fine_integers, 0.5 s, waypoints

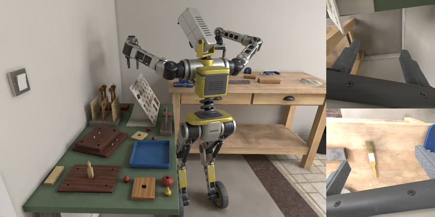R 400 -270 356, -1 0 -100, 0 100 0, 110. L 504 399 301, 0 1 -100, 58 82 1, 68. Base. Camera -1147 563 633, 89 -22 -39, -24 -97 0
40012,-27030,35606,11,-31358,44,11000,50395,39865,30081,-9475,-29942,-105,6820,0,0,0

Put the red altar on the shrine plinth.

40012,-27021,35611,9,-31364,57,11000,39470,48171,15511,-6824,-30605,-22,6820,-28,-9,1
